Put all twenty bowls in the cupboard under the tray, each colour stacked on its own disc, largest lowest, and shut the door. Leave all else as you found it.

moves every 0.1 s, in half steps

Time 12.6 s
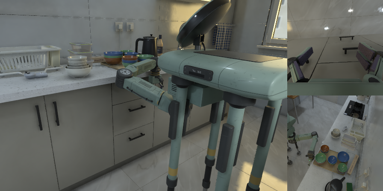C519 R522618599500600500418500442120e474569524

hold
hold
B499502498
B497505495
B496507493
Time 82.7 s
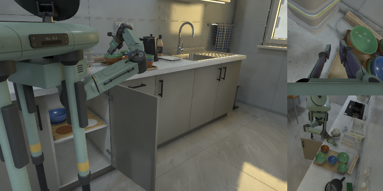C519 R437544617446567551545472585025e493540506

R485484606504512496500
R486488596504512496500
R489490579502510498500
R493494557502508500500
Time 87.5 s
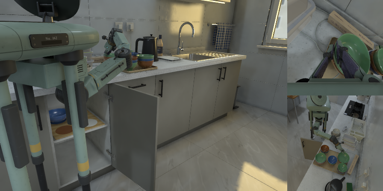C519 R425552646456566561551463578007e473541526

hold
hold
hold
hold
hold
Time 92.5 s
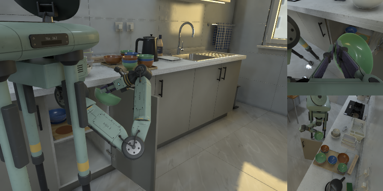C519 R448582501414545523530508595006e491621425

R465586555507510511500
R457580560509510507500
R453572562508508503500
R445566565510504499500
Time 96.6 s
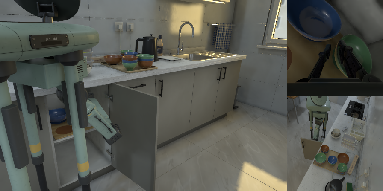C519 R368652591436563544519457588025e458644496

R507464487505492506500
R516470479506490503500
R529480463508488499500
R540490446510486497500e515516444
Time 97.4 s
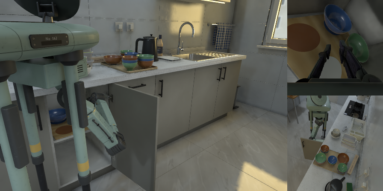C519 R387646568429561536503452588025e466648475

R575490419488490503500
R575484421486492505500e528492429
R578478423485496509500e522492426
R578474425485500513500e517490420
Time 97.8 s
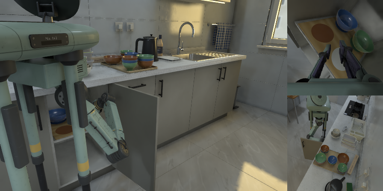C519 R403642551425559529503460591025e471647459

R578468427487504515500e511490419
R576464429487508517500e503490419
R575458435488510521500e497488424
R579452439488512521500e494486430
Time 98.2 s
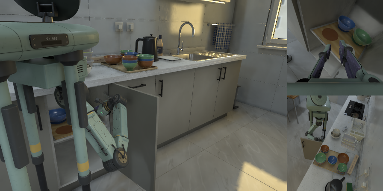C519 R420633537419550530515468594025e472645440

R579446443490514521500e495486438
R576442449492514519500e497486448
R577432457491516515500e509480461
R573426466491516513500
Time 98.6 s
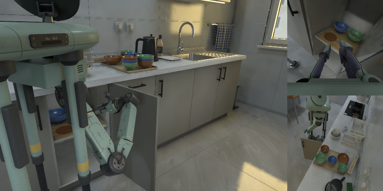C519 R436619526418542537530476592025e471641429

R570418478491518509500
R565414490492518503500
R562406501492518499500
R555406511492520495500
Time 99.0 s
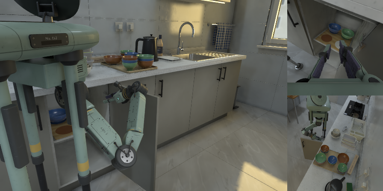C519 R450600525423545545542482589025e483630426

R548402522493522491500
R541400533493522489500
R534402545493524487500
R527406556495528484500
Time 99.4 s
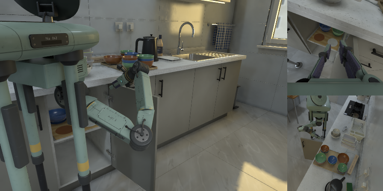C519 R458580532437555554555482582025e500608429

R524412568497530484500
R523418576499530486500e543376538
R523424584499532488500
R524430586499534490500
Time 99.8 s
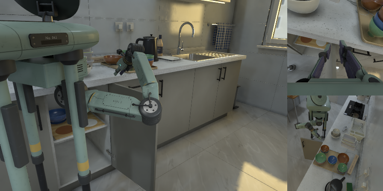C519 R463563549457563564570478568025e510581437

R526434592499534492500
R526440592501532494500
R526442596501532494500
R526446596499532494500
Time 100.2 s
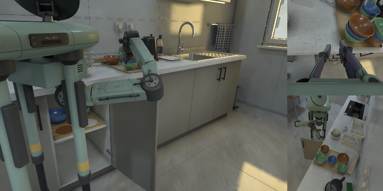C519 R469551569475566571582475551025e512558450

R529450598500532496500
R531454602502532496500
R531460604502532498500
R531464604502532500500
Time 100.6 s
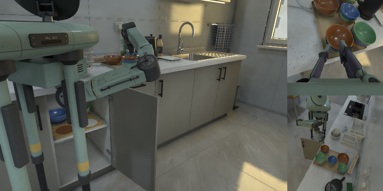C519 R475542590493567574591474532025e508541466

R533470602504530500500
R535474603506528501500e472486593
R535480603506528503500e472500595
R535490597504526504500e467494583
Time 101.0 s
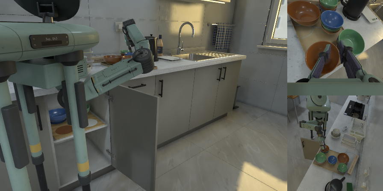C519 R483538612507566575596476513025e502536484

R527490582506522501500
R521496560506516501500
R516498543504512502500
R508498527504506502500
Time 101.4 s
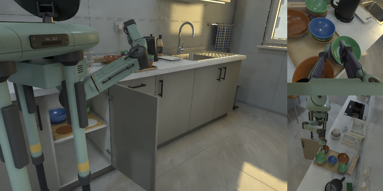C519 R487537624513565575597477502025e496535496

R503498514
R502500504502502500500
hold
R500498500
hold
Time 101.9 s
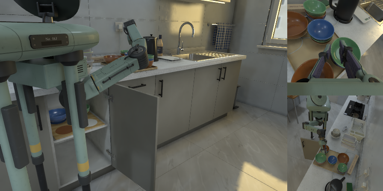C519 R488537625514564576597477501025e495535497

hold
hold
R499508510
R498518518
R498528522
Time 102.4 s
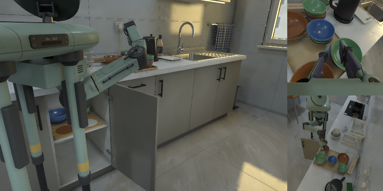C519 R487540627514564576597477501025e495535498

R500534522
R500534520
R499532514
R499528508
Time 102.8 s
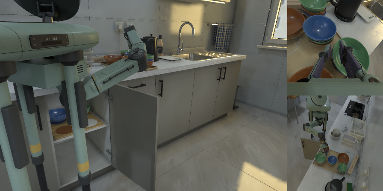C519 R487547631514564576597477501025e495539501

R499524506
R500514504
hold
hold
R500500498500500500475
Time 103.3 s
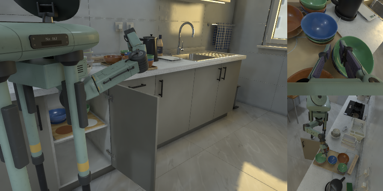C519 R487549632514564576597477501025e495540501

hold
hold
hold
hold
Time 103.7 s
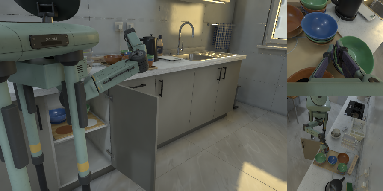C519 R487549631514564576597477501007e496540501

hold
hold
hold
R502498502500500498500
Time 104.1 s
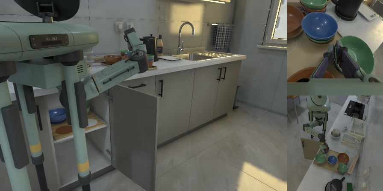C519 R487549631514564576598478501006e496540501

R500496502499500492500
R500490500499500488500
R498478498499500490500
R498472500499500494500
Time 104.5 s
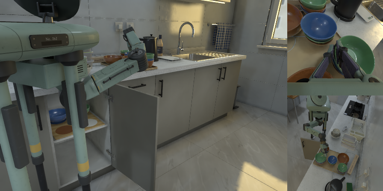C519 R487547631517563575596473501006e494538501

R498480500
hold
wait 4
R500498498500500498500
hold
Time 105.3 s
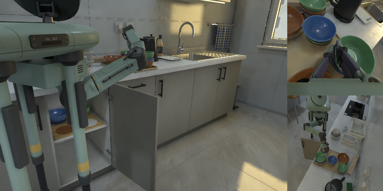C519 R487545631518563575596472501006e494537502

hold
hold
R497480494502496500500
R497462484502492500500
R495450468502486502500
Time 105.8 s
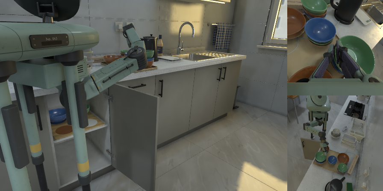C519 R487541630516563576596472503006e494536501

R490448451502480504500
R486454433500474504500
R483464419494470503500
R482476409488466501500
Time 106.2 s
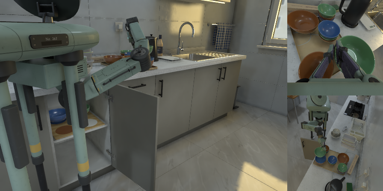C519 R484532616500563577595475521006e499536491

R480482403486464497500
R479488399484464495500
R479492399483466493500
R481494399483466491500
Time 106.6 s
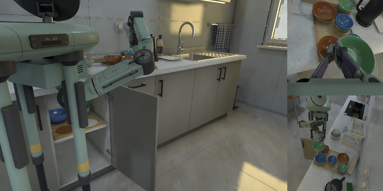C519 R480529595483572568585476546006e503537481

R481496397483464491500
R479500399485464489500
R479502397487466489500
R479506395487466487500e513518465
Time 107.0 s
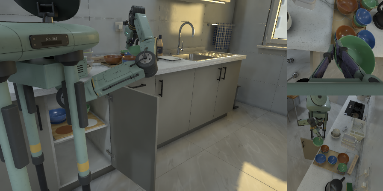C519 R475529573473579554569477568006e506538472

R477512394487464487500e513520465
R475520394489464487500
R475526394491466487500e509514441
R471534396493468489500e508514425
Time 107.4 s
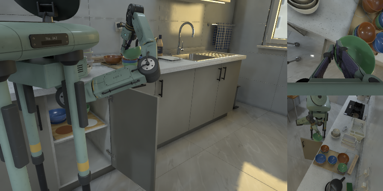C519 R471532553469585542550477583006e508542462

R471540402495470492500e503512419
R470546406496472496500e503522419
R470552408496474498500e504538433
R470560410492472505500e509562443
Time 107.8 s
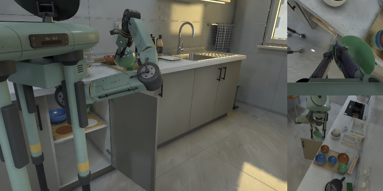C519 R464541532465588533530477593006e509548446

R473564416491474513500e501554438
R476566430490478525500e499564440
R477564446489486531500e502586458
R481564462489494535500
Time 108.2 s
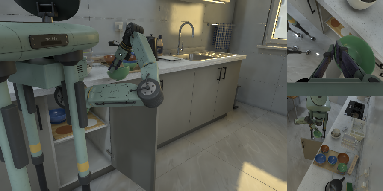C519 R458557514447582519516487598006e510563435

R482562473493500537500e493600466
R480560482495504537500e485598467
R479560490495506535500e479600470
R475562494497508536500e469606469
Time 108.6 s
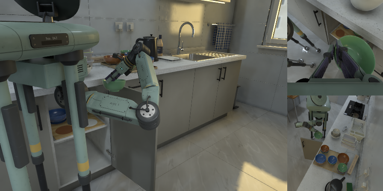C519 R454570510427566517520497598006e507584428

R474564498497510536500e463606469
R470566507497514534500
R463570513499514532500
R456572524499514530500
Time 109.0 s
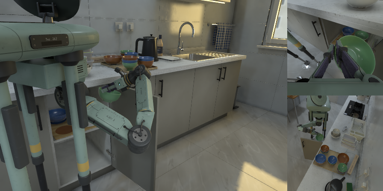C519 R447585511413544523528506596006e497608422

R449576535498514528500
R442576545498512520500e442582501
R438570552499510514500e453562510
R441562557499510508500e470546519
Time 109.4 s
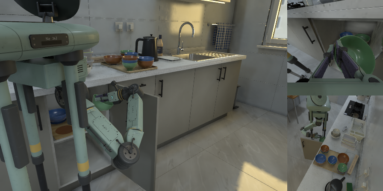C519 R434601521409529530535513593006e485627423

R437560564500508504500e481538530
R436556568500506500500
R436552568
R434550572500504496500
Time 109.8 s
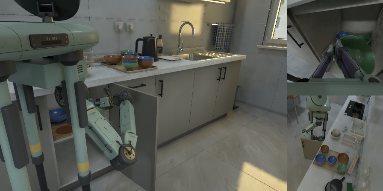C519 R420614535410527534538514591006e482634432

R432546574501506494500
R432540574503506492500e498520572
R434536574505504492500
R434530576505506492500
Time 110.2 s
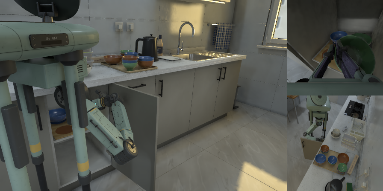C519 R405623551412531536541511591006e482638448

R433526578507506489500
R429522582509508489500e486512590
R429518580511508489500e475514586
R429514580515510487500
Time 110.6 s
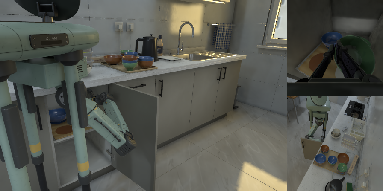C519 R389628568416535541545503589006e479640468

R431510582515512487500
R429510584515512485500
R431512582515512485500
R438518576513514483500
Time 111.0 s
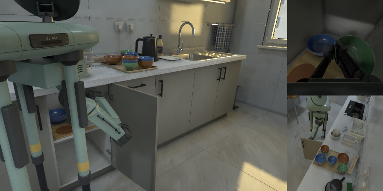C519 R374631585423539551551490585006e473639487

R448528569508516481500
R464536553500516480500
R475542540490516479500
R486540529482514477500
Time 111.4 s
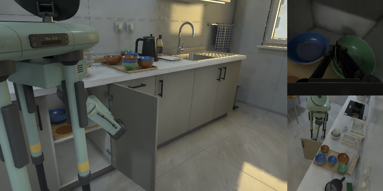C519 R364639597435550558558483580006e464638500

R492534521476510478500
R497526512481508484500
R500520504489504491500
R502512502
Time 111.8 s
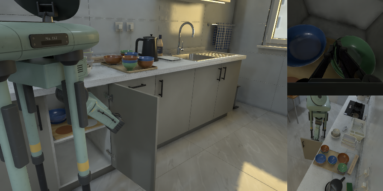C519 R363646599445565553561488578006e461634509

R502504502500500498500
R500498500502500498500
R500496500
R500500500500500500519
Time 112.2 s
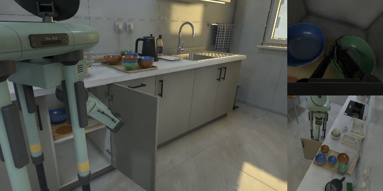C519 R363647600446566553561487578006e461634510

hold
hold
hold
hold
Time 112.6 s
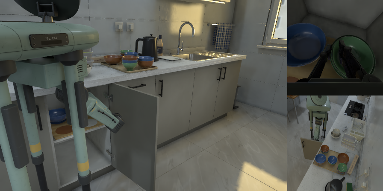C519 R363647600446566552561488578025e461634510

hold
R500498500502500500500
R500484500504500504500
R502470498507498509500
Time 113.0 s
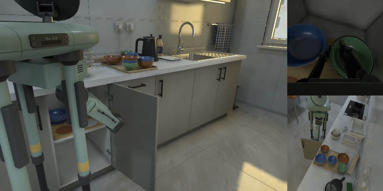C519 R363645600445564553561487578025e461634509

R507470493511494513500
R513478489516492517500
R526492478518490521500
R541502464520488522500
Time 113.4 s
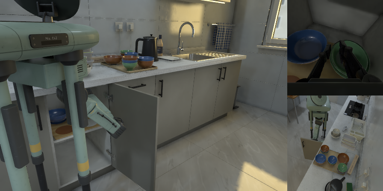C519 R367641597435551556558486580025e464639499

R558500451514488519500
R573494439505488516500
R580488433499490512500
R582484433495492508500
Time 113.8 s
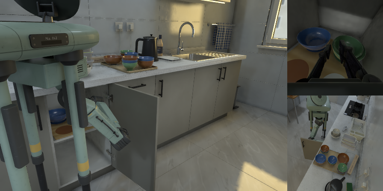C519 R379640586426539555554487583025e473642478

R580480433491494507500e543486422
R580476433491496507500
R582474431491498509500
R582474431491500511500
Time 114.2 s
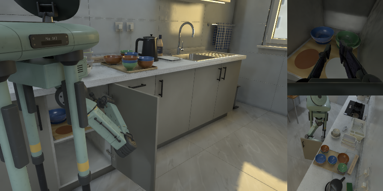C519 R399634570422536551553495584025e482639459

R584472432493502513500e510486403
R582470433495504512500e497490402
R581468435495506514500e492486408
R581464435495506514500e490484413
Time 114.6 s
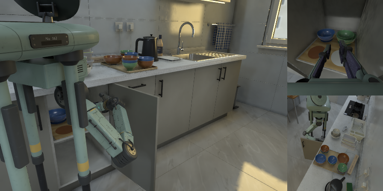C519 R418627555421530554557503582025e482636438

R579460439497506510500e489482425
R579454441495506508500e490478433
R579446443493506507500
R574440451492506503500
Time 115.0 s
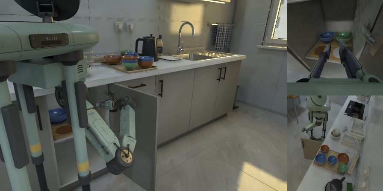C519 R435617543423526558562510578025e480631422

R569432460488506495500
R565422466483504489500
R556414475480504482500
R551406486480504476500
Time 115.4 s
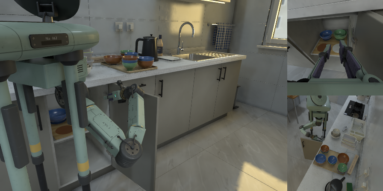C519 R449600535428539558566513574025e491615418

R538406497480504474500
R531408505479506472500
R521414514481508470500
R516416521483510467500
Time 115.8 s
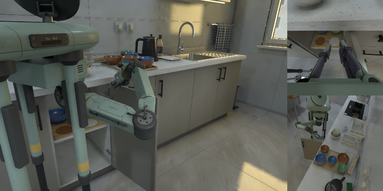C519 R456581536442562553572508569025e506584424

R513418535487514469500
R514418549489516469500
R518422565494518472500
R523424576500520478500
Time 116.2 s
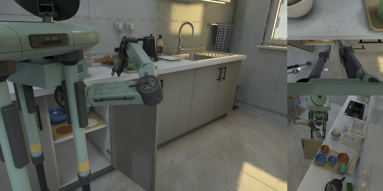C519 R460563546464577553580496560025e509553436

R527434582505518484500
R532440590507518487500
R536448593509518491500
R538456593509518493500e492466565
